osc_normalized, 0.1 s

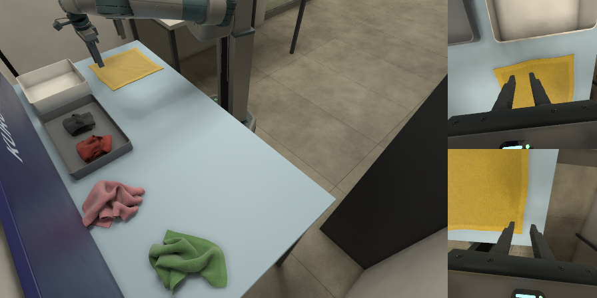R 451 -210 99, 1 0 -100, 20 -98 0, 39. L 599 22 108, -1 -5 -100, 26 -96 4, 34. Base. Camera 531 1199 765, -27 -56 -79, -90 44 0

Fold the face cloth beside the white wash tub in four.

[-0.050, 0.014, -0.004, -0.004, -0.011, 0.009, 0.51, 0.035, -0.107, -0.009, 0.013, -0.002, 0.001, 0.47, 0.000, 0.000, 0.000]
